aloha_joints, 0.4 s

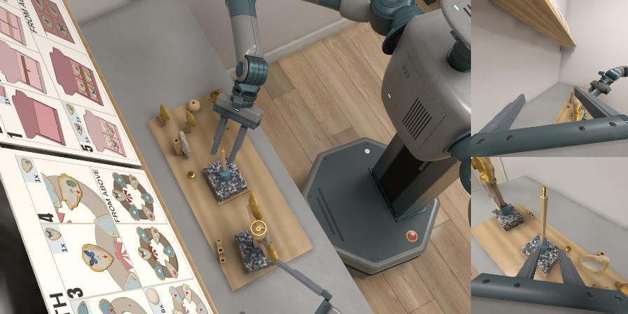R joints 75 53 -87 130 -131 56 45, 584 -127 118, 50 45 -74, 66 -75 -1, 45. L joints 25 62 -16 108 -52 39 -42, 633 285 288, 53 -85 -7, -82 -53 23, 128. Torso joints 697. Base. Camera 728 412 1404, -12 -37 -92, -94 35 -1
[0.438, 1.079, -0.282, 1.893, -0.912, 0.687, -0.725, 1.00, 1.314, 0.932, -1.517, 2.277, -2.281, 0.969, 0.788, 0.35, 0.697, 0.000, 0.000, 0.000]

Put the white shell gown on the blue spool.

[0.438, 1.080, -0.282, 1.893, -0.912, 0.687, -0.725, 1.00, 1.507, 0.849, -1.501, 2.105, -1.914, 1.284, 0.809, 0.35, 0.697, 0.000, 0.000, 0.000]
